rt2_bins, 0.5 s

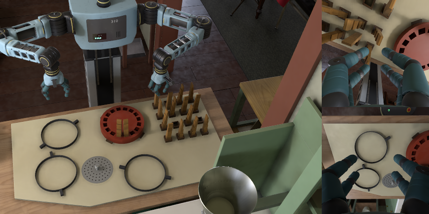R 393 -291 1139, 0 0 -100, 0 100 0, 65, tips 19 -40 131, 19 40 131, -19 40 131, -19 -40 131. L 409 197 1062, 0 1 -100, 43 -90 -1, 22, tips 19 19 131, 19 -19 131, -19 -19 131, -19 19 131. Base. Camera 1637 -260 2455, -61 24 -76, 28 96 7

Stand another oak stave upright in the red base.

0 128 128 128 128 128 128 109 128 128 128 128 128 128 128 128 128 128 128 128 91 210 123 126 127 67 206 128 128 128 128 128 128 128 128 128 128 128 128 128 128 128
